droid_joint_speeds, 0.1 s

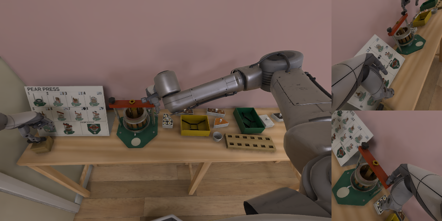R joints 70 51 -86 122 34 -70 88, 612 -90 1088, 0 -1 -100, 98 19 0, 34, tips 13 16 134, 17 85 135, 7 47 80, -11 43 72. L joints 45 82 -62 108 90 -35 -12, 605 399 1057, 0 0 -100, -72 69 0, 29, tips 13 -19 134, 16 -82 136, 7 -47 80, -11 -43 71. Torso joints 901. Base. Head -15 48. Camera 131 -19 1598, 64 -17 -75, -26 -97 0

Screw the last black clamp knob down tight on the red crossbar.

[0.02, -0.05, 0.01, -0.04, 0.02, -0.01, 0.00, 0.65, 0.000, 0.000, 0.000, 0.000, 0.000, 0.000, 0.000, 0.000, 0.000, 0.000, 0.000, 0.000, 0.00, 0.00, 0.00, 0.00, -0.01, 0.00, 0.01, 0.72, 0.000, 0.000, 0.000, 0.000, 0.000, 0.000, 0.000, 0.000, 0.000, 0.000, 0.000, 0.000, 0.000, 0.000, 0.000, 0.00, 0.00, 0.00]
